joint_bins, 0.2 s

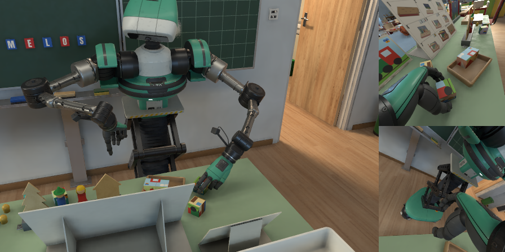R joints 80 64 -76 113 118 -102 -107, 338 -220 139, -1 2 -100, -93 36 2, 56, tips 15 11 124, 24 82 126, 7 82 125, -10 41 66, -22 39 60. L joints 63 44 -68 83 101 -52 -15, 523 88 34, -33 -32 -89, -70 72 0, 61, tips 15 -9 124, 24 -85 125, 6 -85 125, -10 -40 64, -21 -39 58. Torso joints 222. Camera 1440 -246 772, -85 26 -45, 28 96 1

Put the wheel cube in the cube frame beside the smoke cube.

128 128 128 128 128 128 128 148 128 128 128 128 128 128 128 128 128 128 128 128 128 128 128 141 138 109 165 63 143 174 163 128 128 128 128 128 128 128 128 128 128 128 129 128 128 128 128
